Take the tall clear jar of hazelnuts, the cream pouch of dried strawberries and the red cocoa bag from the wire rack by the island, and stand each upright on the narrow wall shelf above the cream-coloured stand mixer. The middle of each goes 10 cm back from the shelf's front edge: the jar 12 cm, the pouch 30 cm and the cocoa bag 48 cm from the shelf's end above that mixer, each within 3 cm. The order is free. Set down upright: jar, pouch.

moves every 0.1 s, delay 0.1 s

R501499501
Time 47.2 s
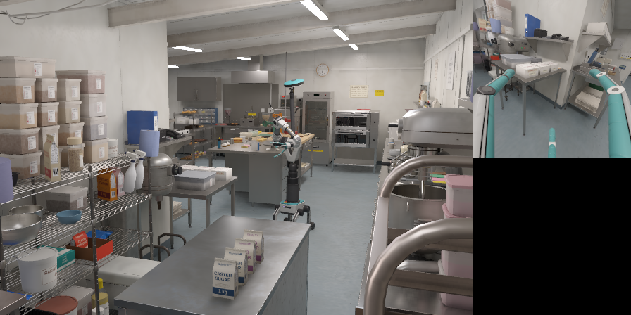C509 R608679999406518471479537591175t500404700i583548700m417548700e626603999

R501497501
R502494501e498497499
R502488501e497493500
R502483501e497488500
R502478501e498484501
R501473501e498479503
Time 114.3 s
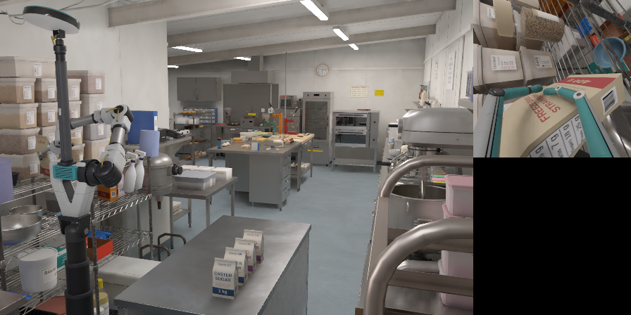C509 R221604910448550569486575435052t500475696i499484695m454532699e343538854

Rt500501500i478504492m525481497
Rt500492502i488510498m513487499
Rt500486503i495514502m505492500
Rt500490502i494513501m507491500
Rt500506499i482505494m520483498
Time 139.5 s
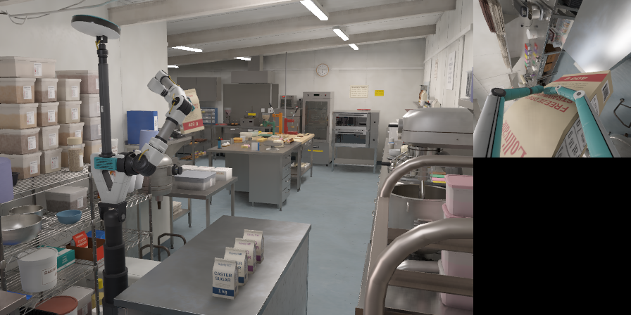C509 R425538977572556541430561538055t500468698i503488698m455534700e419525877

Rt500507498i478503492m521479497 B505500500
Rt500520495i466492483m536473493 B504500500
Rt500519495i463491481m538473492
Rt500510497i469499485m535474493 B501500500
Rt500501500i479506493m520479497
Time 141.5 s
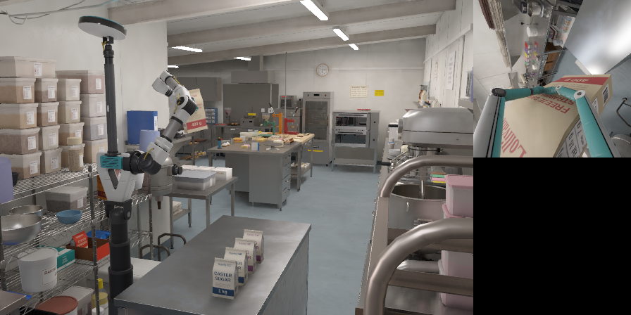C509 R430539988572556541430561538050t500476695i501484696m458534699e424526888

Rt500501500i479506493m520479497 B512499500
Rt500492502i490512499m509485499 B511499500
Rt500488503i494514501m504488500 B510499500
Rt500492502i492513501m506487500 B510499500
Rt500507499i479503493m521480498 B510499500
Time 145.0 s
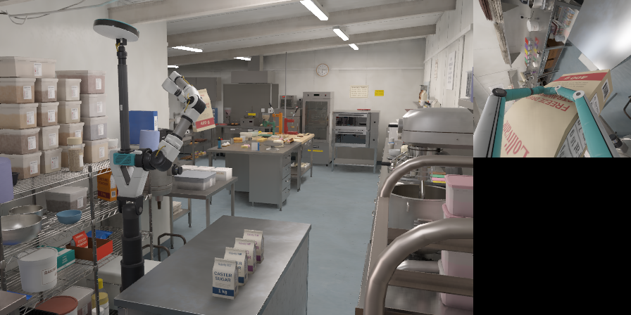C509 R442538999571556541430561538053t500472697i502485697m457534700e436526913

Rt500491502 B511499500
Rt500506498i480504493m519480497 B510499500
Rt500519494i467493484m534473493 B510499501
Rt500520495i464491482m538472492 B509499501
Rt500511497 B509499500
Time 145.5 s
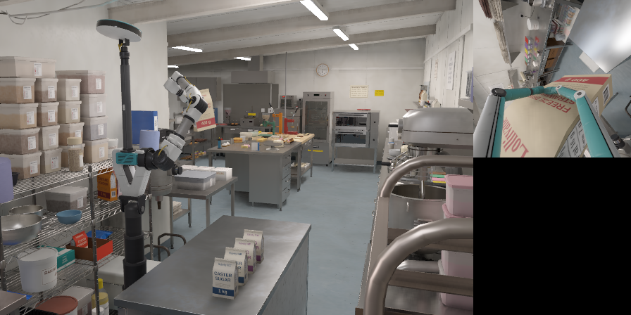C509 R444538999571556541430561538051t500476695i500484696m458534699e438525918

Rt500502500i479505493m522478497 B508499500
Rt500493502i489511499m510485499 B508499500
Rt500489503i494514501m504488500 B507500500
B506500500
Rt500506499i480505494m519480498 B505500500
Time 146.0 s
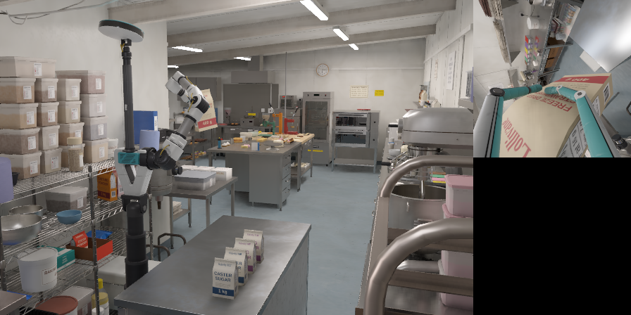C509 R445539999571556541430561538056t500466698i505491699m453534700e440526921

Rt500519495i468494485m534473494 B505499500
Rt500520494i464492481m538472492
Rt500511496i468498484 B502500500
Rt500502500i478505492m522478496
Rt500493502i489511498m510484499
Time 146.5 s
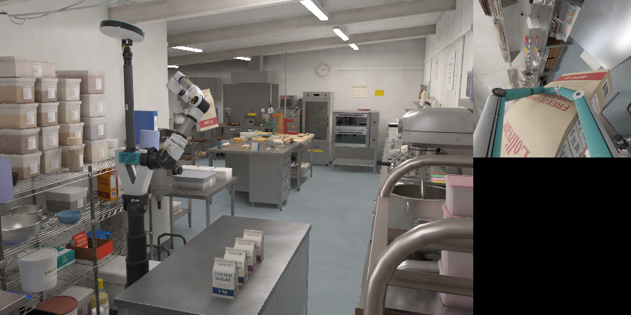C509 R446538999571556541430561538051t500475696i500484696m458534699e441526923

Rt500488503i494514501m504488500 B501500500
Rt500491502 B502499500
Rt500503499i483506495m515482498 B503499500
Rt500516496i470495487m531475495 B504500500
Rt500521494i464491481m539472492 B505500500
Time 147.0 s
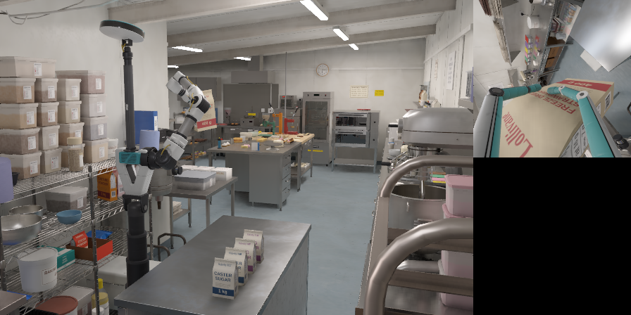C509 R447538999571556541430561538051t500476696i501484697m456533700e441526924

Rt500514496i467495483 B506499500
Rt500505499i476503490m525476495 B507499500
Rt500496502i486509497m513482499 B508499500
Rt500489503i494514501m504488500 B508499500
Rt500490502 B509499500
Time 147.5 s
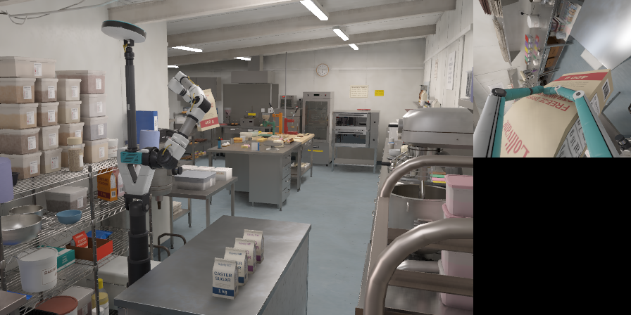C509 R448538999571556541430561538054t500471698i502485697m457534700e443526927

Rt500501499i484508496m514482498 B509500500
Rt500516496i471496487m530475495 B510500500
Rt500521495i464492482m538471492 B510499501
B511499501
Rt500505499i476503490m525476495 B511499500
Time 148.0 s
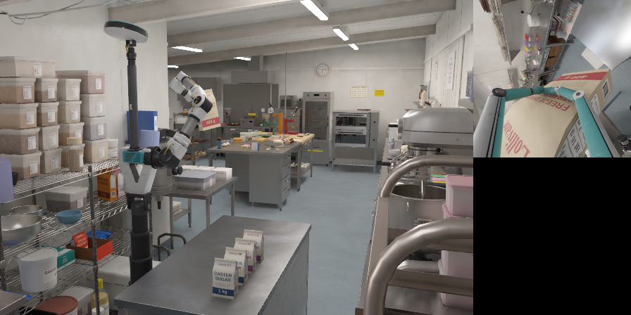C509 R450538999571556542430561538050t500476696i500484696m458534700e445525932

Rt500496501i486509497m513482498 B511499500
Rt500489502i494514501m504488499 B511498500
Rt500490502m504488500 B511499500
Rt500501500i484508496m515482499 B511499500
Rt500516496i471496487m530475495 B510499500
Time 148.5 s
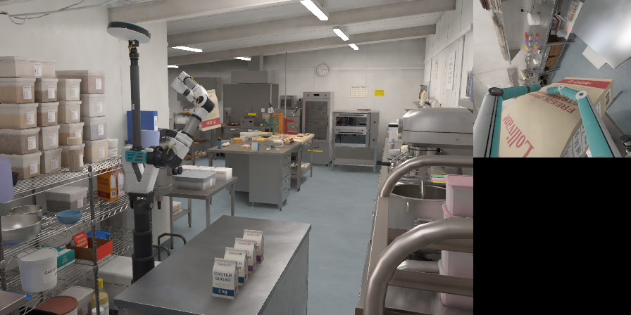C509 R453539999571556542430561538055t500467698i504491699m452534700e448526937

Rt500521494i465491481m539472492 B510499500
Rt500514496i467495483 B509499500
Rt500505499i476503490m525476495 B509499500
Rt500495502i486509497m513482499 B508499500
Rt500488503i494514501m504487500 B507500500
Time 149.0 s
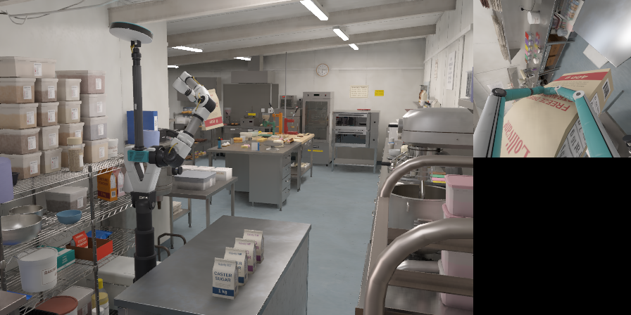C509 R455539999571556542430561538053t500473697i501485697m457535699e450525942

B506500500
Rt500501499i484507496m514482498 B506500500
Rt500516496i471496487m530476495 B505499500
Rt500521495i464491482m539472492 B503499500
B502500501
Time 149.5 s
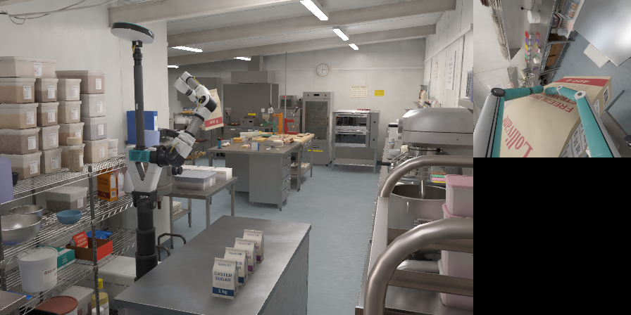C509 R456539999571556541430561538051t500476696i500484696m458534699e451525944

Rt500505499i476503490m525476495
Rt500496501i486509497m513482498
Rt500489502i494514501m504488499 B502499500
Rt500490502i494514501m504488500 B503499500
Rt500502500i483507495m516482498 B505499500
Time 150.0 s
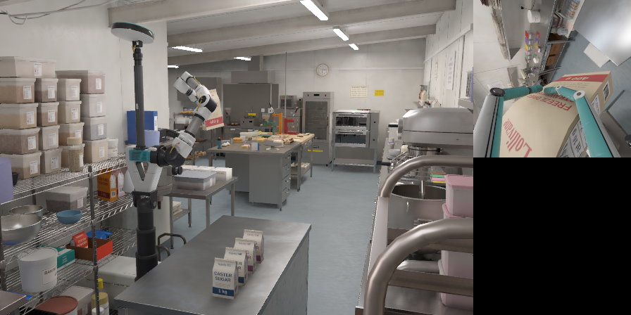C509 R456538999571556542430561537056t500466698i504490699m453535699e451525945

Rt500517496i470496486m531474495 B506500500
Rt500521494i465492481m539471492 B508500500
Rt500513496i468496484 B509499500
Rt500504499i477504491m524476496 B510499500
Rt500495502i487510498m512483499 B510499500
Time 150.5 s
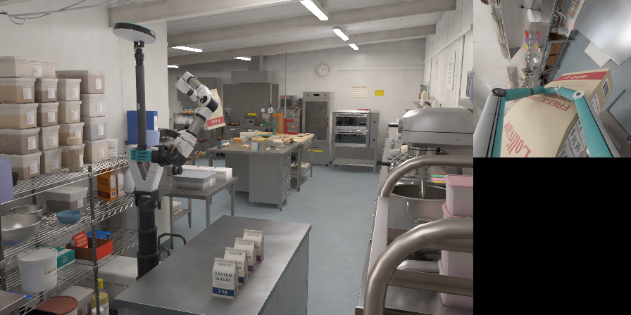C509 R458538999571556542430561537051t500476696i500484696m458534699e453526949

Rt500488503i494514501m504488500 B510499500
Rt500490502 B510499500
Rt500503499i483506495m516481498 B510499500
Rt500517496i470495486m531474495 B510499500
Rt500521495i464491482m538471492 B509499500
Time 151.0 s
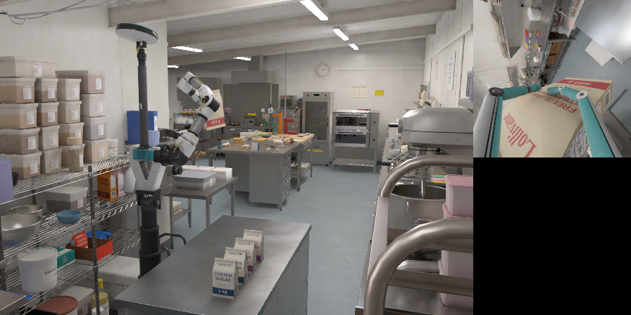C509 R460538999571556542430561537051t500474696i502486697m454533700e455526954

Rt500513496i467496484 B507499500
Rt500504499i476504491m524477496 B506499500
Rt500495501i487510497m512483498 B505500500
Rt500489502i494514501m504488499
Rm504488500
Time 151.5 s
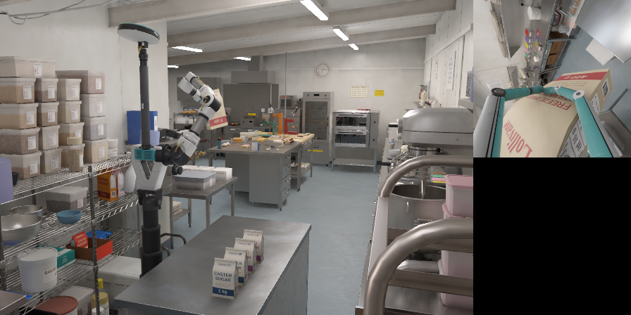C509 R462539999571556542430561537054t500470697i502486697m456534699e456525956

Rt500500501i486509497m512484499
Rt500514497i473497488m528477496
Rt500521494i464491481m539472492
Rt500515496i466494483m538472492
Rt500507499i473502489m528475495
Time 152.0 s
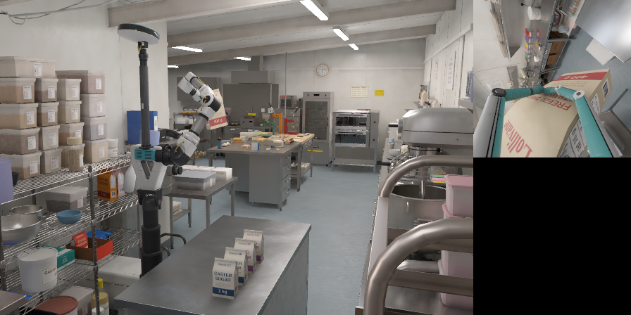C509 R461538999571556542430561537050t500476696i500484696m459535699e456525956

Rt500497501i484508496m515481498
Rt500489503i494514502m503488500
Ri494514501
Rt500499500i487509497m511484499
Rt500513496i473497488m528476495
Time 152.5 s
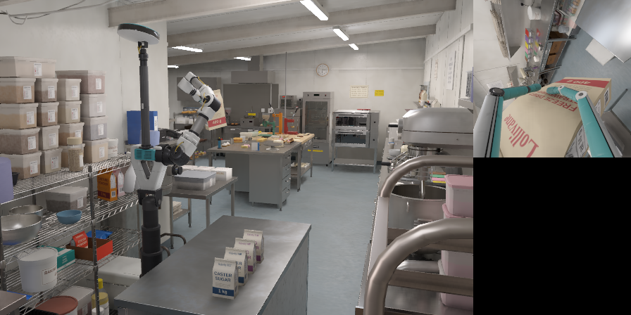C509 R461538999571556542430561537055t500467698i505492700m452534700e456526956

Rt500521494i464491481m539472492
hold
Rt500506499i474503489m526476495
R497499499t500497501i484509496m514482498
Rt500488503i494514501m503488500
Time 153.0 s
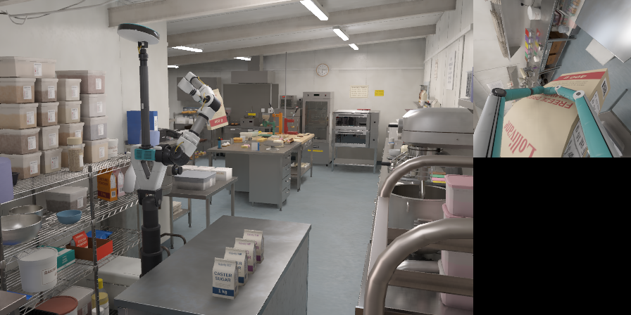C509 R461539999571556542430561537051t500475696i501484696m458534699e456526956

Rm504488500
Rt500501500i484508496m514482499
Rt500516496i470496487m530475495
R498497498t500521494i463491481m539472492
Rt500514496i466495483
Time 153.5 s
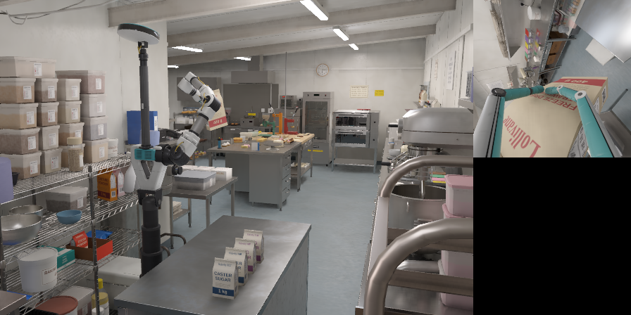C509 R461539999571556542430561537050t500476696i501484697m458534699e456526956

Rt500507498i472501488m529474494
Rt500498501i482507495m517480498
Rt500489503i492513501m505487500
R497498499t500489503i493514501m504488500
R497500499t500497501i488510498m510485499e504506502
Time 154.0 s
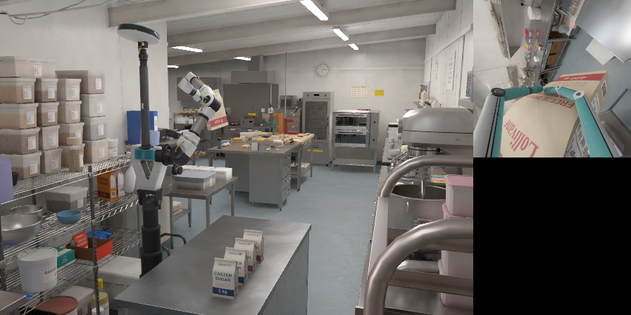C509 R461539999571556542430561537056t500467698i504489700m454534700e457526956

R497505499t500512497i474499489m526477496e506513504
R497512499t500522494i463491480m539472492e507520506
R498518499m538473492e508527506
R498523498t500507498i472501487m530475494e508531506
R497528498t500498501i482507495m517481498e510535506
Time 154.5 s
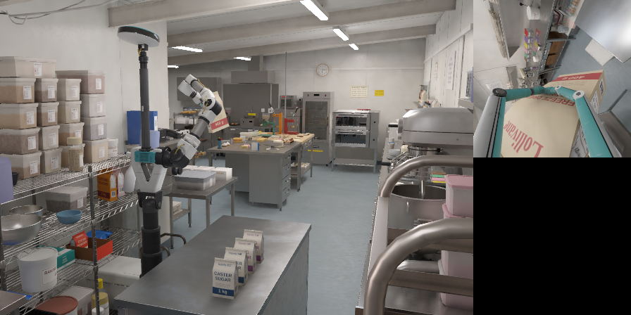C509 R461545999571557542430561537050t500476696i501484697m458533700e459534959

R497529498t500489502i492513500m505488499e509534505
R497527499t500489502i493514500e507532505
R498524499m505488500e505530504
R497524499t500506499i480502493m518482498e505530504
R497523499500500500500t500518496i468493485m533476495e505530503
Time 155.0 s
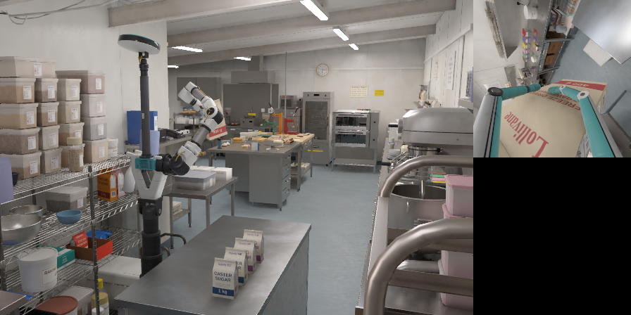C509 R461558999571556542430561537055t500467698i506493700m451533700e461547961

R498523499t500521495i463490481m539473492e505530503
R498522499e505530503
R498524499t500506499i472501489m527475495e505531504
R497525499t500497501i482507495m516482498e505531504
R498524499t500488503i493514501m504489500e505531504
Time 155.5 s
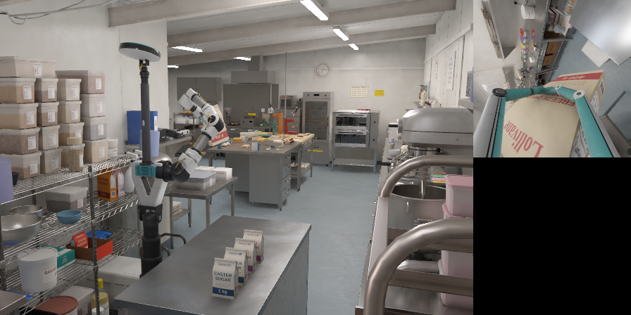C509 R461569999571557542430561537051t500475696i502484697m457534699e462560963

R498523499t500489502e505531504
R498523499t500494501i492512500e505531504
R497525499t500508498i479501492m520481498e506532505
R497524499t500519495i466491483m534475494e506531505
R498524499t500520494i463490480m539472492e506531505
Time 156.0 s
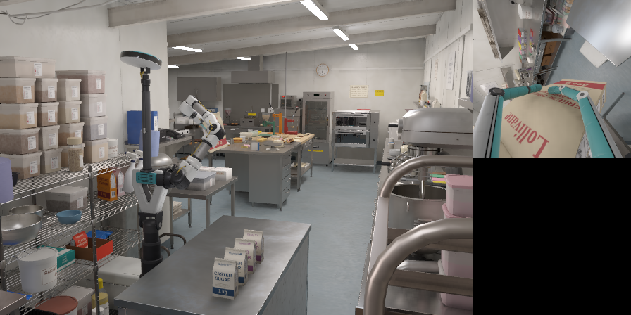C509 R461581999571557542430561537050t500476696i503486697m454532700e464573965

R498523499t500512497i466496484e506531505
R498524499t500505499i474503490m525476495e506531505
R497523499t500495502i484509497m513483499e505529503
R497520498t500488503i493514501m504489500e503526501
R497514497e501520500
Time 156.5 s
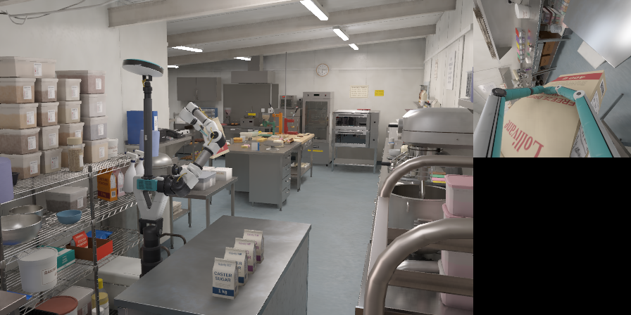C509 R462592999571557542430561537054t500470698i503486698m456534700e465585967

R497507497t500501500i485508496m514483498e501513499
R497501497t500515496i471496487m529476495
Rt500521494i462490480m539472492
hold
Rt500508498i470500487m530474494
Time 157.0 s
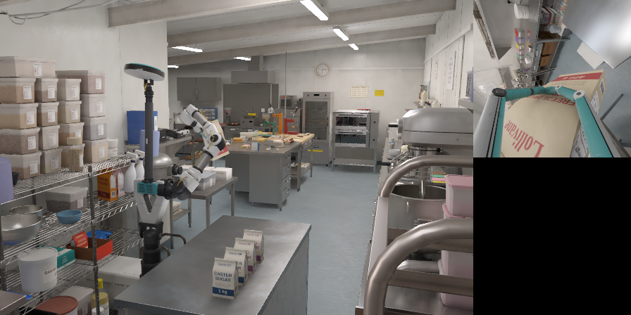C509 R461593999571557542430561537049t500477695i502484697m458534699e464588966

Rt500498501i480506494m518480498
Rt500489503i490512500m506487500
Rt500488503i492514501m504489500
Rt500496501i487510498m511485499
Rt500512497i475500489m526477496
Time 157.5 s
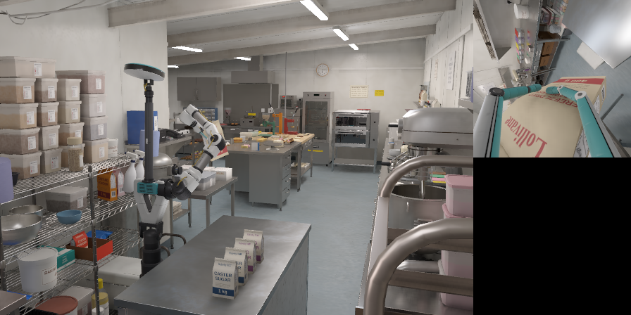C509 R461594999571557542430561537056t500466699i505492700m452533700e465588966

R500503498t500522494i463491480m539472492
R504510496e509502489
R510521493500499501500t500506498i473502488m528475494e515503480
R515530490500498503500t500497501i483507495m516481498e521506474
R520540487499498504500t500488503i493514501m504488500e530516475
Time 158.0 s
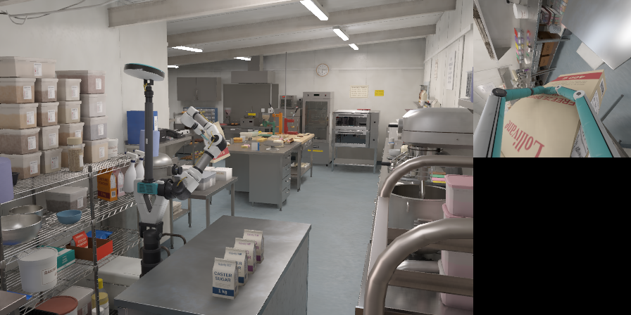C509 R465602999570557542429560536052t500474696i502484697m457534700e468589961

R525548486499498505500e537525478
R527554486499497505500t500498500i486509497m512485498e541532479
R528556486499497505500t500514497i472497488m528477496e541536478
R528556484499497504500t500522494i462490480m539473492e539538476
R528555484499498504500t500516496i464493482e536540475
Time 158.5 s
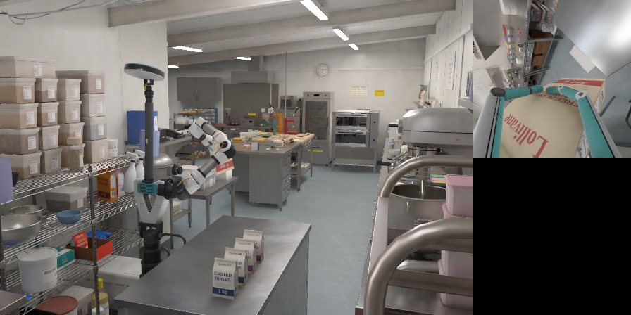C509 R478626999565562544424556532050t500477696i501484697m458534700e484601952

R527555485499498504500t500506498i473502488m528475494e533540474
R527555485499497505500t500497501i482508495m516482498e531542472
R527555485499497505500t500488503i493514501m504489500e529544470
R528556484498497505500e526544468
R528556484498497504500t500498500i486509497m512484498
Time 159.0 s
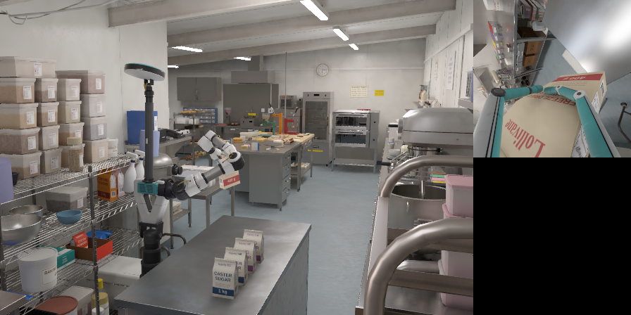C509 R489649999559567545419552529056t500466699i505491700m454534700e497618940

R528555485499497504500t500514497i472497488m527477496
R527555485499498504500t500521494i463490480m539473492
R528555485499498505500
R527555486499498505500t500508498i472502488m530475494
R526554486499497504500t500498501i482508495m517481497
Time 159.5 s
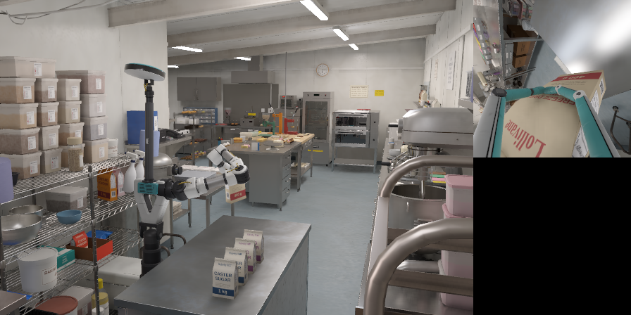C509 R502675999553571546415547525049t500477696i502484697m458533700e504637926

R521550488500498503500t500489503i493514501m505488500
R514546491500498502500m506488499
R507542494t500499500i486509497m513484498
R502540497t500514497i472498488m528477495
R500536498t500521494i462491480m539473491
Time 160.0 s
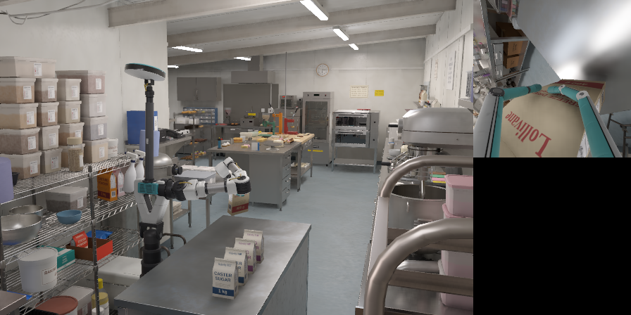C509 R509696999550573547413545522051t500473697i505488699m454532700e505649918

R498530499m538473492
R497524499i465498483
R498518499t500511497
R498515499i465497483
R498513499
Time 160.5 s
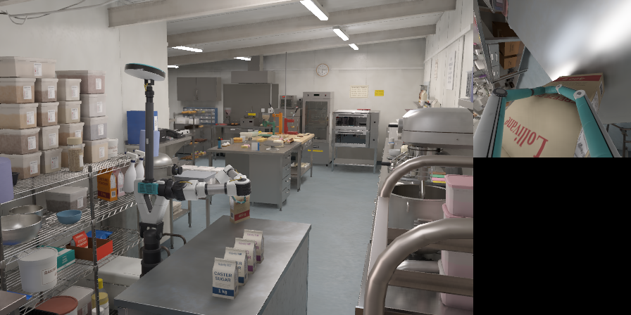C509 R509708999550573547413545522048t500478695i503485698m457532699e505651917

R498509499
R498506498
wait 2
Ri468495483m535474492
Rt500505500i477499490m529477495
Rt500480505i511519504m507490501
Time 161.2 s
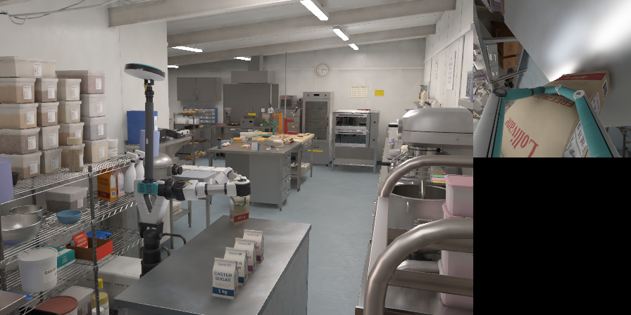C509 R509711999550573547413544522049t500477696i502484697m458533699e505652917

Rt500456504i551543505m484504501
Rt500452502i556544506m476508500
Rt500470499i559543494m475507498
Ri525522494m482504497
Ri506509497m490501498
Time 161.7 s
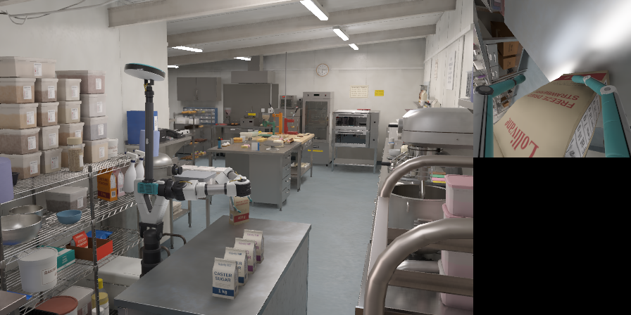C509 R509711999550573547413545522141t500424700i569535700m433539699e505652917

Ri495499501
Ri495498502m499500500
Rm502500501
Rm503499501
Rm505499501
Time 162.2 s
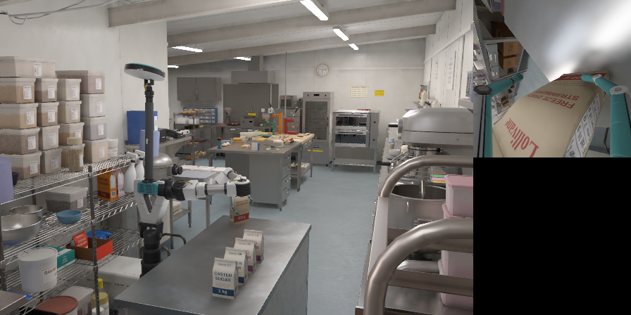C509 R509711999550573547413545522144t500423700i566539700m428540699e505652917

Rm505499501
hold
Rm503499500
Rm503499500
R499498500m502499500
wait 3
R496496498500499498500
R494493496500498495500
R492490493500498493500
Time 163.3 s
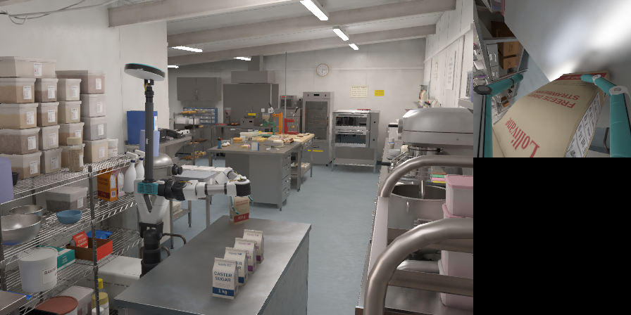C509 R508710999551572547414547521140t500423700i566539700m435538699e505652917

R491489492500497492500m499500500
R491491493500497492500
R492493495500497491500
R492498498500497490500
R493502500500497490500e499496503
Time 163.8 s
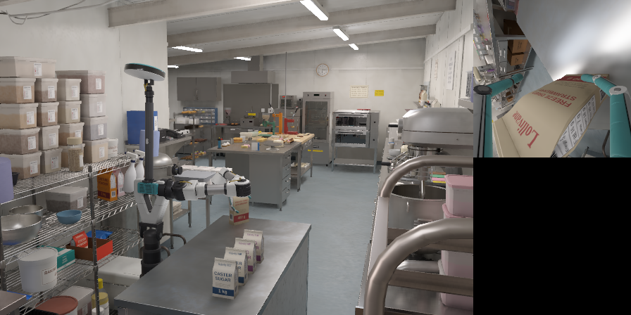C509 R506706999557566549419556518140t500423700i566539700m434538700e505652917

R494505501500497490500e501498504
R495506501500496490500e500498505
R494507501500496489500e501502506
R494507502500496489500e501501507
R496507502500497490500e501502508
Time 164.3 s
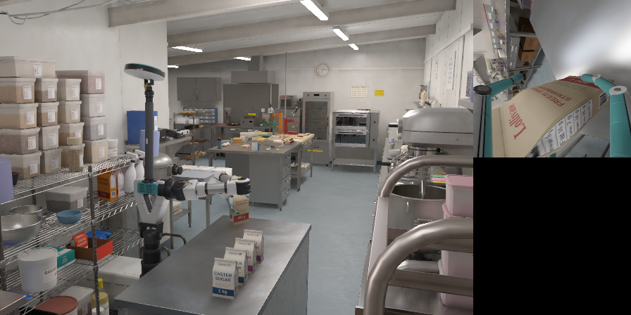C509 R504709999563557553428568514140t500423700i566539700m434538700e506650921

R498507503500497492500e500500507
R501507505500498494500e501502505
R504507506e500502503
R507507507
R508506507
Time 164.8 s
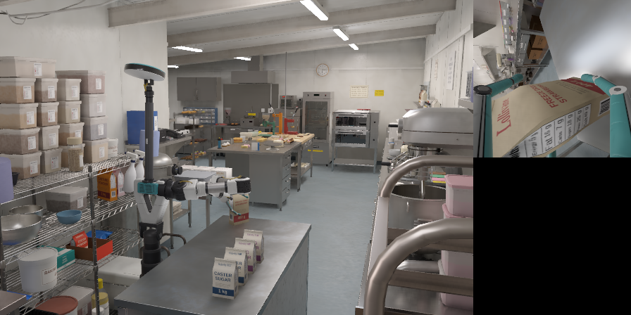C509 R505712999567551554434574511140t500423700i566539700m434538700e506650925

R506504505
hold
hold
Rt500502500i499499500m502499500
Rt500508500i494496500m507496500
